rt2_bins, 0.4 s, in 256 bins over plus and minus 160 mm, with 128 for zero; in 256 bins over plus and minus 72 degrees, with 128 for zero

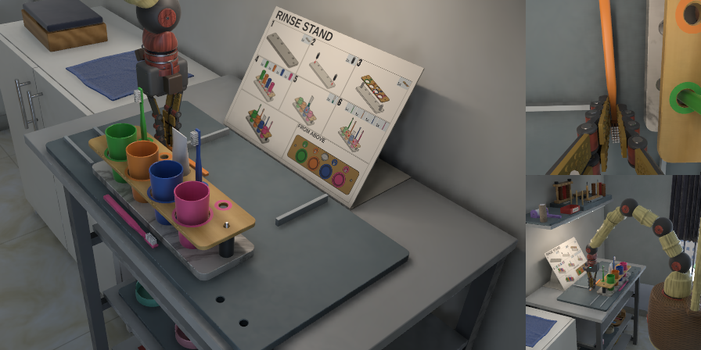R 571 -295 884, 1 0 -100, -94 34 -1, 9. Base. Camera -259 -968 1519, 73 39 -56, 49 -87 5

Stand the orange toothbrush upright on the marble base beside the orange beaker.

0 124 127 209 130 127 125 238 128 128 128
